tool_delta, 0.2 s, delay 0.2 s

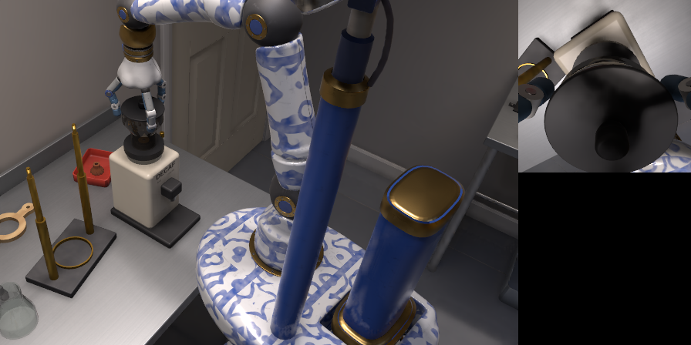R -185 742 987, 0 100 0, 100 0 -7, 91, tips 0 -54 147, 50 29 147, -40 29 147. Base. Camera 1073, 7 67 74, 99 -11 0

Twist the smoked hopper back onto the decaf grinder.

R500501470500500500535t500484500i513508500m479507500 B500500500
